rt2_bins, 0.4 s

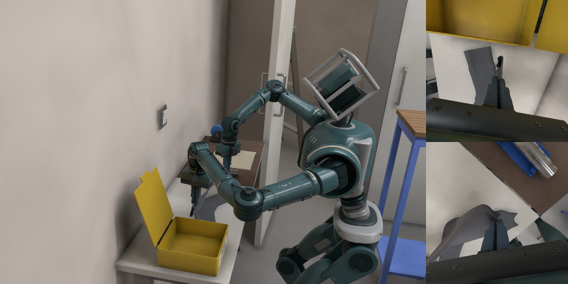R 472 -85 110, 2 4 -100, -56 -83 -5, 3. L 519 220 110, 5 0 -100, 100 -4 5, 4. Base. Camera 145 1406 845, 24 -90 -37, -96 -27 3

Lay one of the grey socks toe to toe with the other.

0 92 133 83 128 127 131 245 93 134 82 128 128 128 243 128 128 128
